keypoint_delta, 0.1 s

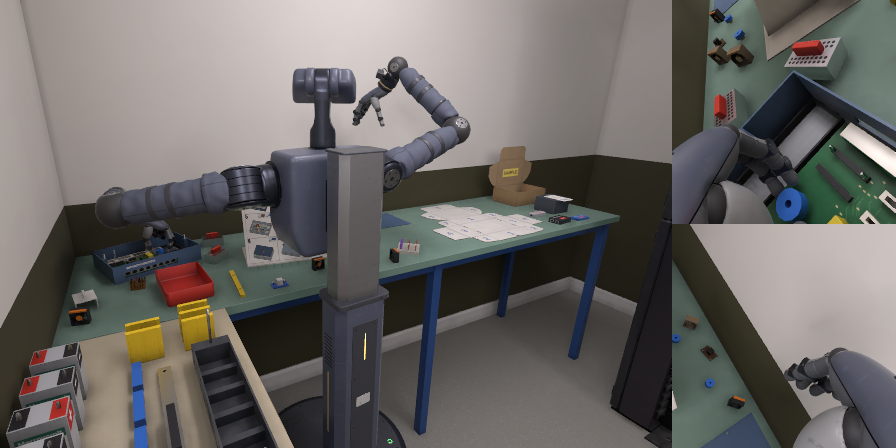R 125 85 1530, 0 100 0, -84 0 55, 96, tips 15 -12 123, 21 106 124, 4 106 125, -13 107 122, -28 104 102. L -616 508 1267, 0 100 -1, -85 -1 -53, 29, tips 16 -24 124, 24 -69 126, 7 -68 125, -10 -42 57, -22 -41 51. Base. Camera 547, 0 31 95, 100 -1 0

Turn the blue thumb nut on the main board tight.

R501500501t500500500 L500499499519501490481500515t499499500i499500500m500499500r500501504l500500503 B500500500
